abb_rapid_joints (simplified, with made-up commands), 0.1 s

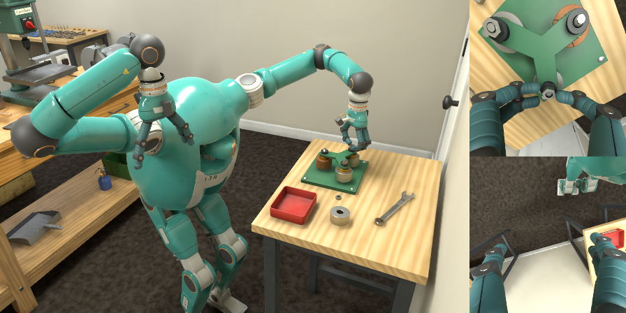R joints 168 103 -93 123 137 -115 -27, 280 -300 1161, 0 0 -100, 0 100 0, 126, tips 0 -75 146, 12 74 147, -12 74 147. L joints 103 97 -72 113 -76 88 -165, 446 357 938, -1 0 -100, -90 43 1, 21, tips 0 20 130, 12 -19 131, -12 -18 130. Torso joints 401. Base. Camera 957 -749 1591, -61 62 -50, 73 68 -5
T_ROB_R: MoveAbsJ [168.2,103.1,-92.7,122.7,137.0,-115.3,-27.4], v10, fine, tool0;
T_ROB_R: g_MoveTo 126.1;
T_ROB_R: Set_thumb [0.0,-74.9,145.6];
T_ROB_R: Set_index [11.5,73.6,146.7];
T_ROB_R: Set_middle [-11.5,73.6,146.7];
T_ROB_L: MoveAbsJ [103.0,97.1,-72.3,112.7,-76.3,88.2,-165.3], v10, fine, tool0;
T_ROB_L: g_MoveTo 20.9;
T_ROB_L: Set_thumb [0.0,19.5,129.7];
T_ROB_L: Set_index [11.5,-18.5,130.7];
T_ROB_L: Set_middle [-11.5,-18.3,130.4];
Set_torso [401.4];
Set_base [0.0,0.0,0.0];

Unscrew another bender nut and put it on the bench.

T_ROB_L: MoveAbsJ [103.0,97.1,-72.3,112.6,-76.3,88.3,-165.3], v10, fine, tool0;
T_ROB_L: g_MoveTo 13.2;
T_ROB_L: Set_thumb [0.0,15.0,129.7];
T_ROB_L: Set_index [11.5,-14.0,130.7];
T_ROB_L: Set_middle [-11.5,-13.8,130.4];
